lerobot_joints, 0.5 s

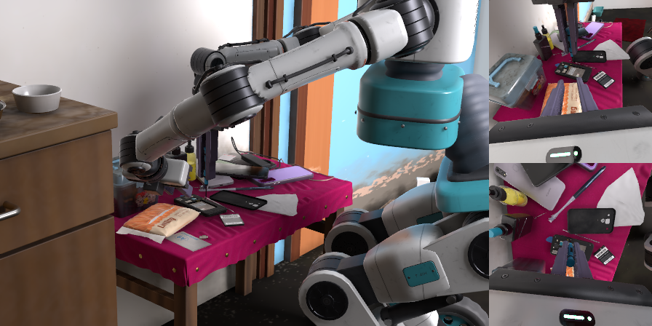R joints 59 15 -73 76 59 -90 -9, 495 -61 75, 0 0 -100, -91 41 0, 13. L joints 67 37 -103 66 -27 47 -104, 509 77 80, -1 -82 -57, -100 1 0, 30. Torso joints 89. Base. Camera -95 1618 706, 27 -91 -32, -96 -29 2
{"right_j1.pos": 59.1, "right_j2.pos": 14.8, "right_j3.pos": -72.7, "right_j4.pos": 76.1, "right_j5.pos": 58.9, "right_j6.pos": -90.4, "right_j7.pos": -9.2, "right_grip.pos": 10, "left_j1.pos": 67.3, "left_j2.pos": 36.7, "left_j3.pos": -103.4, "left_j4.pos": 65.7, "left_j5.pos": -26.8, "left_j6.pos": 47.5, "left_j7.pos": -103.8, "left_grip.pos": 23, "t1.pos": 88.5, "forward.pos": 0.0, "left.pos": 0.0, "turn_left.pos": 0.0}

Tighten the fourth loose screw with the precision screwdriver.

{"right_j1.pos": 52.2, "right_j2.pos": 11.9, "right_j3.pos": -62.1, "right_j4.pos": 75.8, "right_j5.pos": 49.7, "right_j6.pos": -95.9, "right_j7.pos": 55.0, "right_grip.pos": 0, "left_j1.pos": 67.2, "left_j2.pos": 36.6, "left_j3.pos": -103.4, "left_j4.pos": 65.5, "left_j5.pos": -26.8, "left_j6.pos": 47.5, "left_j7.pos": -103.8, "left_grip.pos": 23, "t1.pos": 88.6, "forward.pos": 0.0, "left.pos": 0.0, "turn_left.pos": 0.0}
